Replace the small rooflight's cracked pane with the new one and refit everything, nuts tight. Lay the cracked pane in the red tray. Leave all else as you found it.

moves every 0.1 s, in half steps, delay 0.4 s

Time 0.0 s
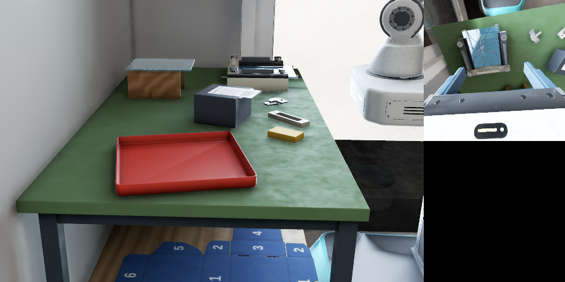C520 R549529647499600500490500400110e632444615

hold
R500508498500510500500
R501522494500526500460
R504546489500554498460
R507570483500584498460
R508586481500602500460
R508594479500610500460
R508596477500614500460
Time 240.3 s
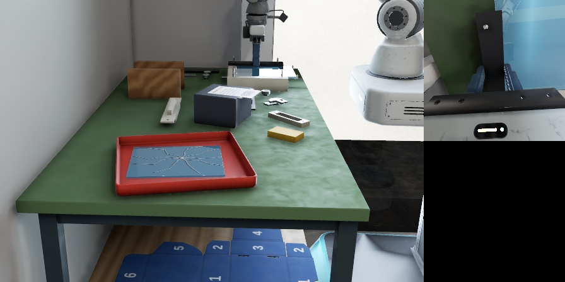C520 R537591683500600500496500400036e586461648

hold
hold
R500500500500500500515
hold
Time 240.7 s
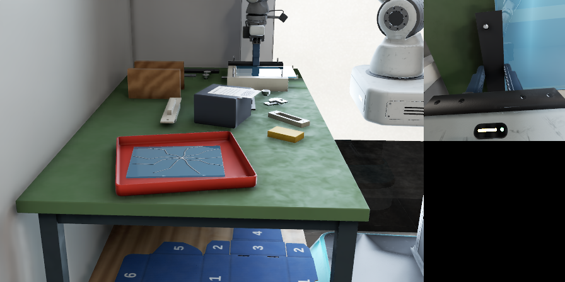C520 R537591683500600500496500400036e586461648

hold
hold
hold
hold
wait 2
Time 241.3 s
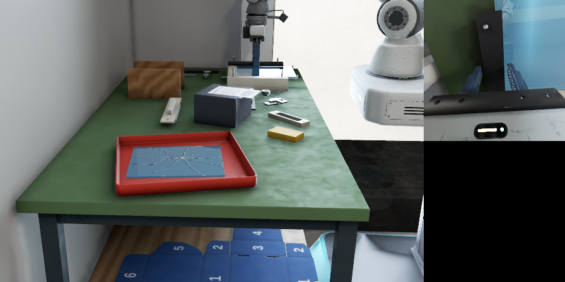C520 R537591683500600500496500400048e586461648

R502488500
R500476500
R494460499
R480450500498500502478
R449458502
R416474502500500500500
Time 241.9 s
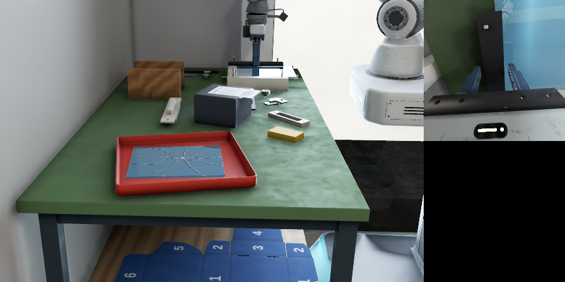C520 R537590683500600500496500400051e586461648

R385490503
R369498502
R365508503
R363516503
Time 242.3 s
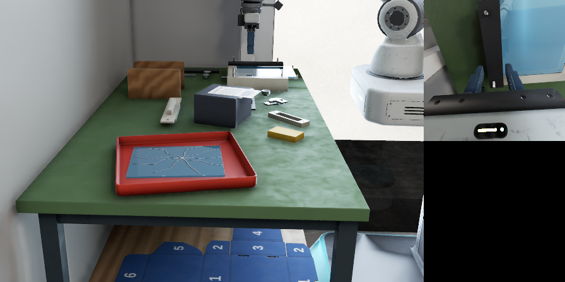C520 R530581683499600499496499400036e588459645

R365524503
R367530503
R371532504
R379532504
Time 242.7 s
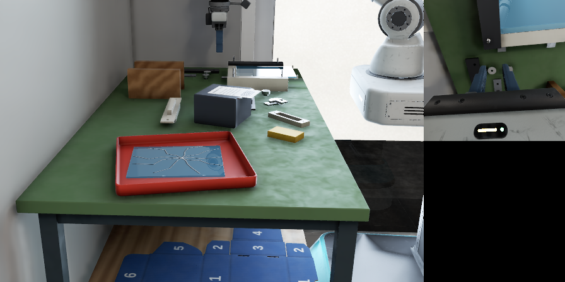C520 R503581684500600500496500400029e573469647

R408524503
R439516501
R471506501
hold
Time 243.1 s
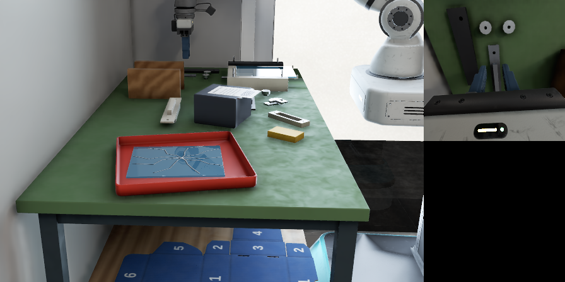C520 R475586684501600499497500400029e555489650

hold
hold
R500506500500502500500
R498514502
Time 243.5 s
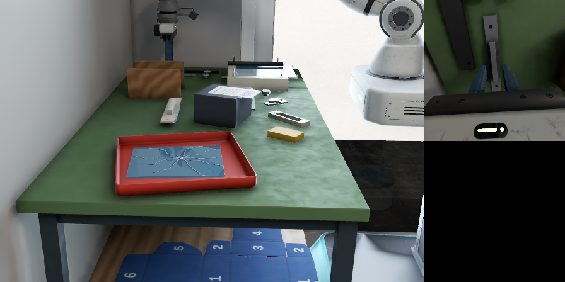C520 R464589685500600500497500400029e547505651

R498524502
R500532500
R500534500
R500530500
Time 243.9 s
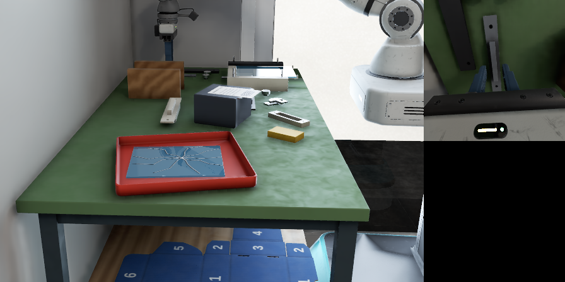C520 R464590685500600500496500400029e547505651

R500522500
R500512500
R500506500
hold
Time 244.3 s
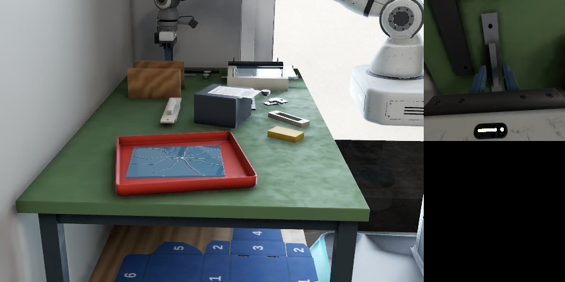C520 R464597685500600500496500400029e545509651

hold
R502498500500500500478
hold
hold
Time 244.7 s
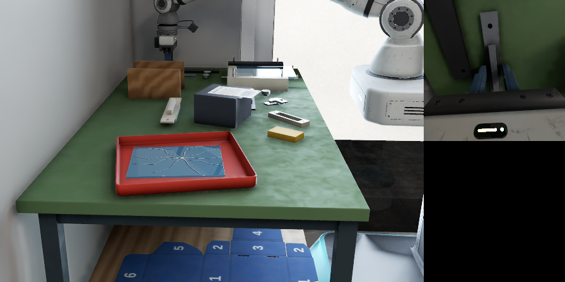C520 R464599685500600500496500400029e545510651

hold
hold
hold
hold
R500500500500500500497
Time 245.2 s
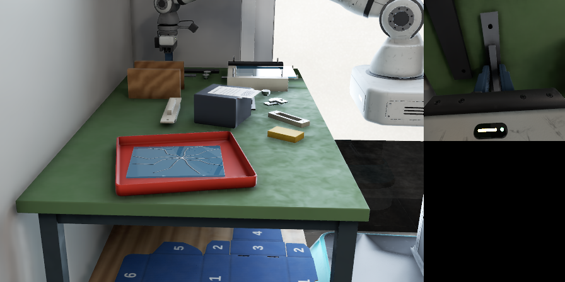C520 R464599685500600500496500400013e545510651

R500500500500500500497
R500500500500500500497
R500500500500500500497
R500500500500500500497
R500500500500500500497
R500500500500500500497
R500500500500500500497
R500500500500500500497
R500498500500500500497
R500488500500500500497
R502476500500500500497
R512456500502500500497
R529442499500500500497
R559432499500500500497
R589434501500500500497
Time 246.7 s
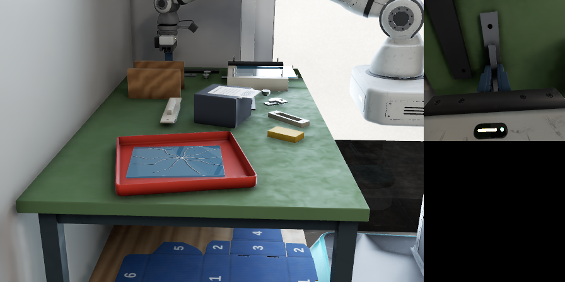C520 R464599685500600499496499400010e545510651

R610440499500500500497
R620452498500500500497
R628470500500500498497
R633484499498500498497
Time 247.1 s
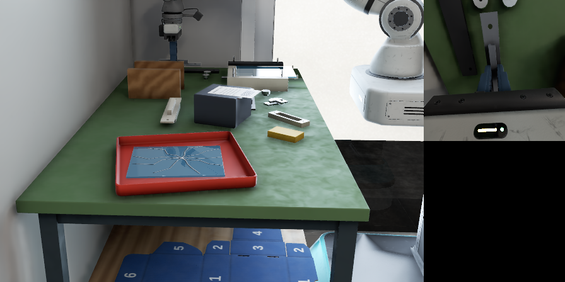C520 R470588685500600500496500400010e550498650

R635492499498500498497
R635494499500500500497
R633496499500500500497
R622500499500500498497
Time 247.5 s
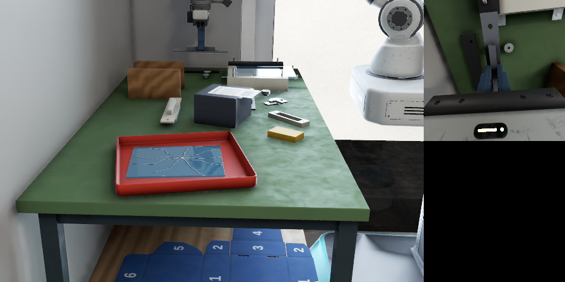C520 R495578685499600500496500400010e567475648

R592510499500500498497
R559520499498500498497
R528522501498500498497
R510518502500500498497
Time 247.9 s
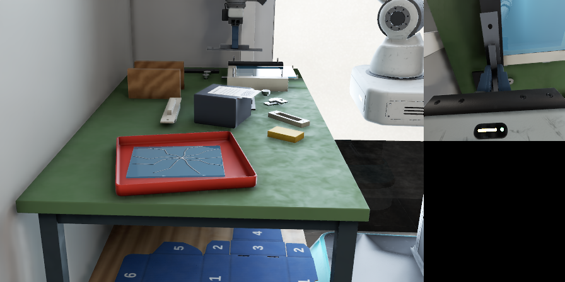C520 R520577684499600500496500400010e585461645

R502510500500500500497
R500502500500500500497
R500498500500500500497
R498498500500500500497
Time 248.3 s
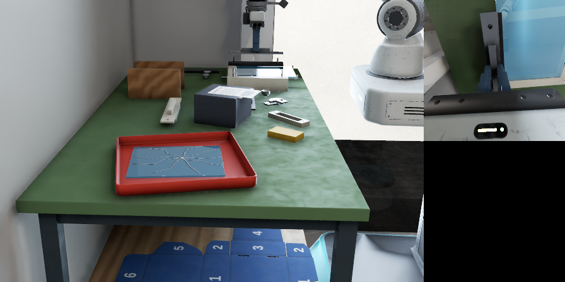C520 R537580684500600500495500400010e591457645

R500500500500500500497
R500504500500500500497
R500506500500500500497
R498508498500500500497
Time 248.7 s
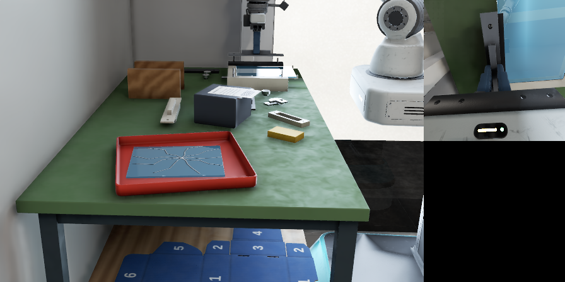C520 R537582684500600500495500400010e591458645

R500510500500500500497
R500512500500500500497
R500512500500500500497
R500510500500500500497
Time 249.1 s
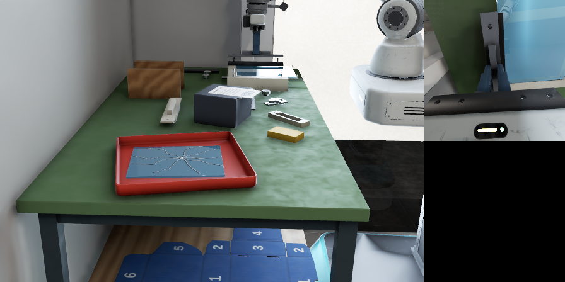C520 R537583684500600500495500400010e590458646

R500510500500500500497
R500510500500500500497
R500510500500500500497
R500510500500500500497
